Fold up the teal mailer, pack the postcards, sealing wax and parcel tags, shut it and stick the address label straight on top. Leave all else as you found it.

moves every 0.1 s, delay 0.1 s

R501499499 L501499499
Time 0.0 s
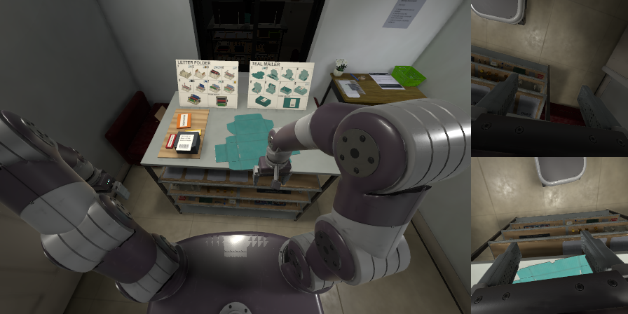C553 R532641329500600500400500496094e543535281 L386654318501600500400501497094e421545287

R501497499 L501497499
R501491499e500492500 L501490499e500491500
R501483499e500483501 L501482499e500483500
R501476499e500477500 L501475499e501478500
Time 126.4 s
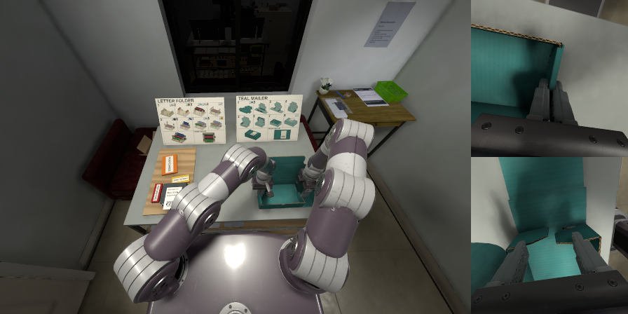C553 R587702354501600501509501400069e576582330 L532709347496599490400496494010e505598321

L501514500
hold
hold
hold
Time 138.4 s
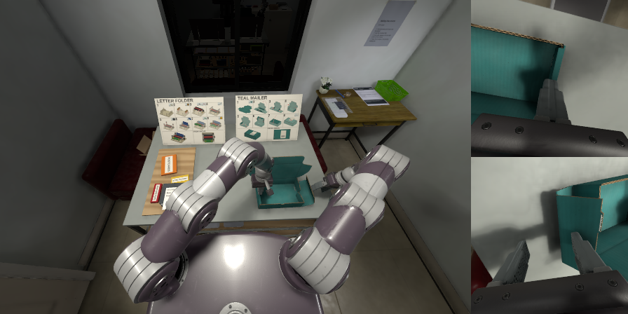C553 R607702353455589507411456489067e602597320 L532702347501600491400501493000e502591319

R471497498490500500500
R470504498490500500500
R471509499490500500497
R471506500493500498500
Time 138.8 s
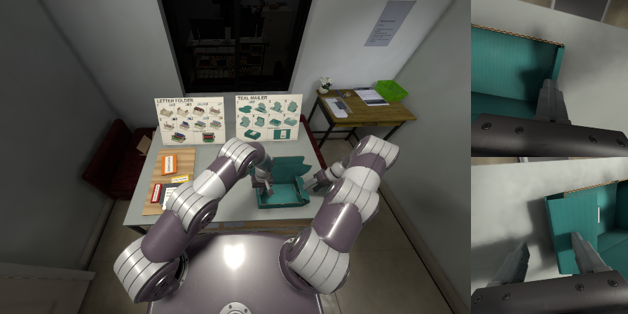C553 R595701352455589493411454495067e596594325 L532702347502600491400501493000e502591319

R473501500496500495491
R479498499499500494500 L499507499
R487498499500500494500
R493499499
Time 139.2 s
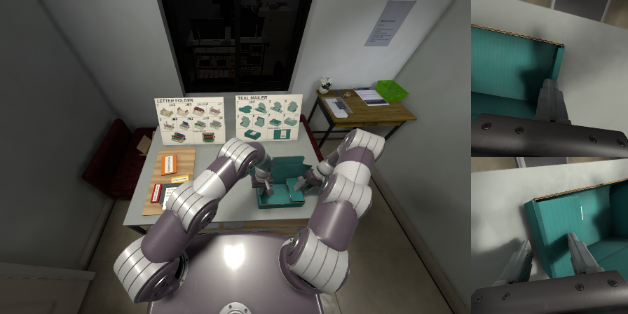C553 R584702352459590487409459498056e588591329 L532702346502600491400501493000e502591319

hold
hold
hold
R499502501500499497500
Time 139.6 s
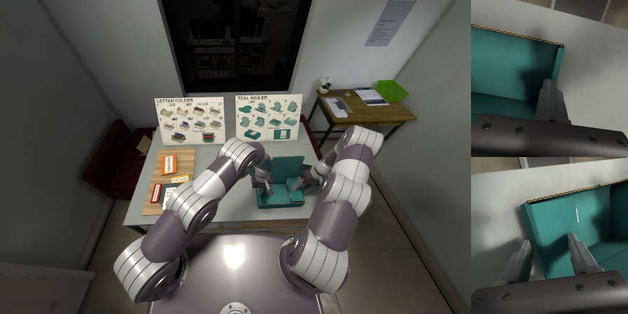C553 R582701352462592487408461498056e586589330 L532702346502600491400501493000e502591319

R499503501500499494500
R499504500501499490500
R499505500501499486493
R500506500501498484500
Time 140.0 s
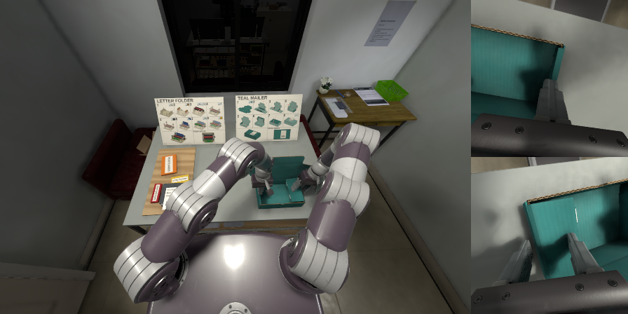C553 R582703352472595488404471496056e584588331 L532702346502600491400501493000e502591319

R502506500501498483491
R504505500501498484500
R505505501501498485490
R506504501501498488500
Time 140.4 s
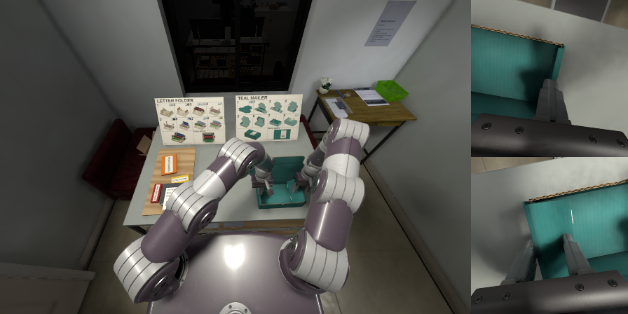C553 R584705352495599489400494494035e577585333 L532702346502600491400501493000e502591319

R505503501501499492497
hold
hold
hold
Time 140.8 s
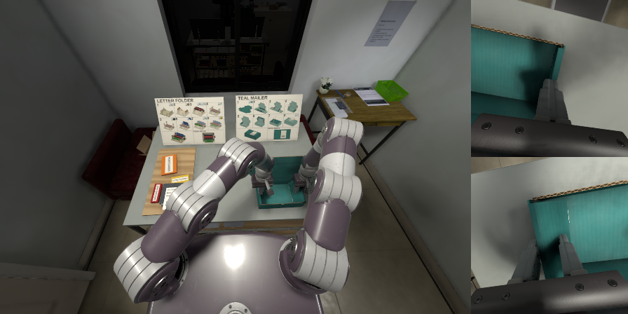C553 R585706352505599490400504493032e573585334 L532702346502600491400501493000e503591319

R502500501500500499468
hold
hold
hold
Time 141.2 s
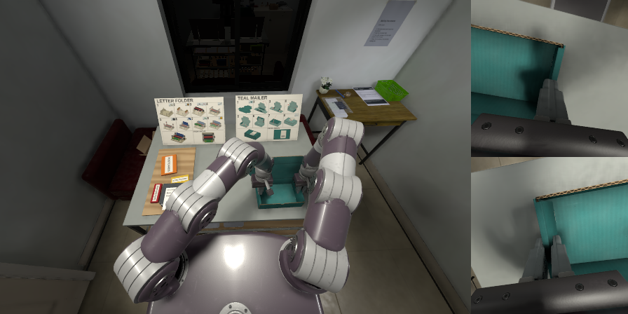C553 R586706352505599490400504492012e573585334 L532702346502600491400501493000e502591319

hold
hold
hold
hold
R497502499499500499510
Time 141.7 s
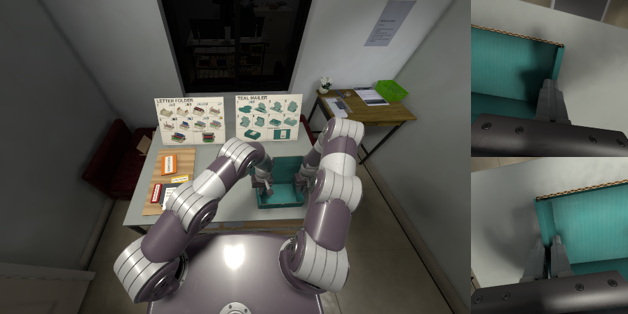C553 R586706352504599490400503492012e573585334 L532702346501600491400501493000e502591319

R495504499499500498525
R496510499500500495500
R498514500501499492504
R499514500500499492500
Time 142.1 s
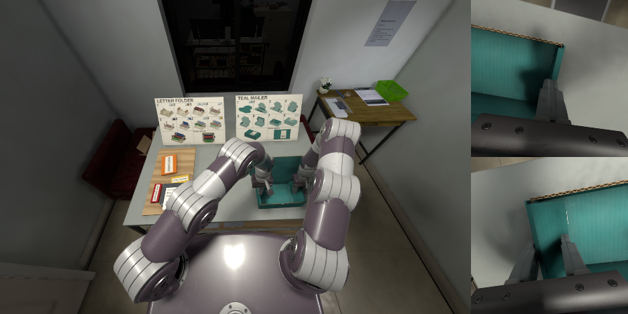C553 R585708352507599489400506493037e572587335 L532702347502600491400501493000e502591319

R501510500500499493496
R503505500500500495500
R503503500500500497490
R504503500
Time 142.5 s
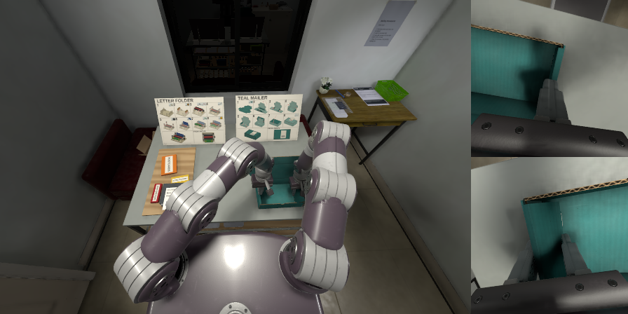C553 R585712352517598490402516491038e569590337 L532702347502600491400501493000e502591319

R503503499500500499490
R502502499500500500490
R500502499499500500490
R499502499499500499490
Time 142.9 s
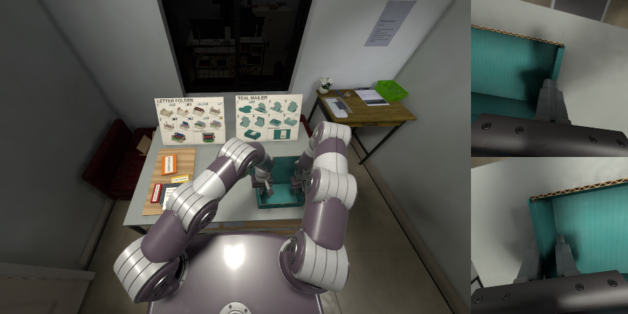C553 R587712352518598491402517492022e570591337 L532702347501600491400501493000e502591319

R498502499499500499491
R498502499500499499491
R498502499500499498492
hold
